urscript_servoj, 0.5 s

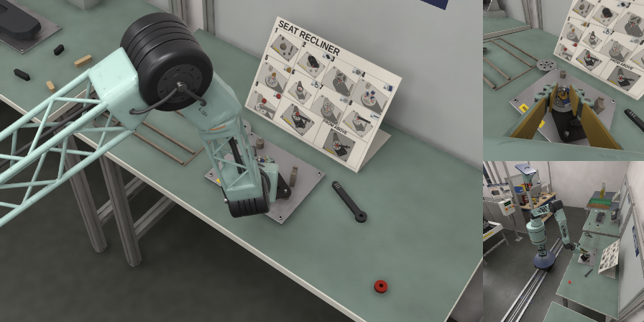R joints 55 60 107 113 47 15, 727 -591 958, 80 3 -60, 4 -100 0, 33. Torso joints 294. Base. Camera -339 -709 2242, 63 10 -77, 16 -99 0
servoj([0.9540, 1.0476, 1.8625, 1.9786, 0.8193, 0.2641])
rq_move(207)
set_torso([0.294])
set_base([0.000, 0.000, 0.0000])

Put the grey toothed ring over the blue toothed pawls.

servoj([0.9545, 1.0223, 1.8694, 1.9561, 0.8153, 0.2779])
rq_move(148)
set_base([0.000, 0.000, -0.0002])
